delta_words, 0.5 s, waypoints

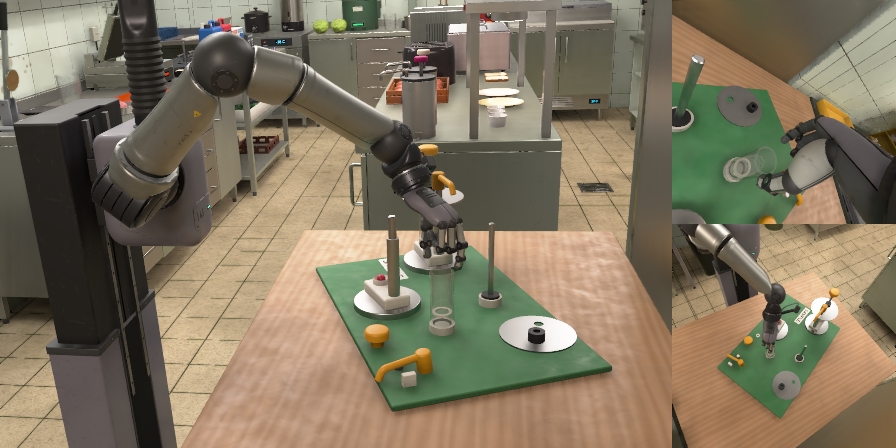R 146 443 1063, 0 100 0, 64 0 -77, 34, tips 12 7 105, 13 71 105, 5 36 62, -8 34 55. Base. Camera 583, -2 34 94, 100 5 0

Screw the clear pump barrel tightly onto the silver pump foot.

R left 1 down 37 away 1 close 11t501507500i500492500m500500500r500500501
